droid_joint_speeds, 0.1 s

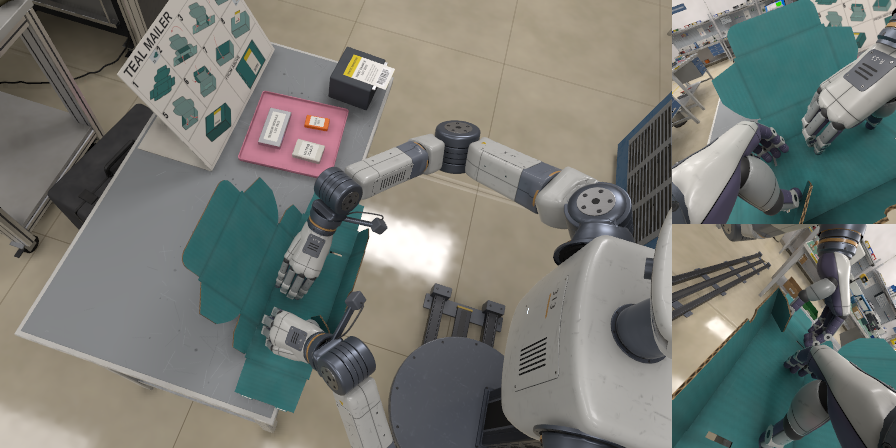R joints 56 35 -57 99 79 -68 -40, 540 -63 16, 19 1 -98, 3 100 2, 91, tips 14 -8 124, 19 99 125, 4 98 126, -12 100 122, -28 99 105. L joints 27 14 -28 121 19 -93 45, 520 51 39, 5 -34 -94, -100 2 -6, 51, tips 14 -14 124, 21 -80 125, 4 -81 125, -12 -81 122, -27 -83 109. Torso joints 586. Base. Camera 435 288 994, 7 -44 -89, -95 -30 7

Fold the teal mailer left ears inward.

[0.00, 0.01, 0.01, 0.01, 0.01, 0.00, -0.01, 0.20, 0.000, 0.000, 0.000, 0.000, 0.000, 0.000, 0.000, 0.000, 0.000, 0.000, 0.000, 0.000, 0.000, 0.000, 0.000, -0.12, 0.30, 0.33, 0.08, 0.34, 0.10, -0.19, 0.46, 0.000, 0.000, 0.000, 0.000, 0.000, 0.000, 0.000, 0.000, 0.000, 0.000, 0.000, 0.000, 0.000, 0.000, 0.000, 0.000, 0.000, 0.000, 0.00]
